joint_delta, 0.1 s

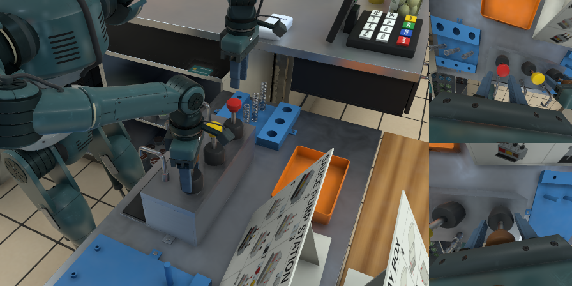R joints 100 28 -111 100 -85 73 -128, 452 -99 961, 1 0 -100, 29 -96 0, 60. L joints 103 35 -94 98 102 -92 -116, 462 131 1084, -1 -1 -100, 2 -100 1, 34. Torso joints 440. Base. Camera 790 -630 1567, -36 69 -63, 89 45 -1

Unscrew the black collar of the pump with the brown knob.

R510492485499506493753506 L499500499501499501500500 T501 B500500500
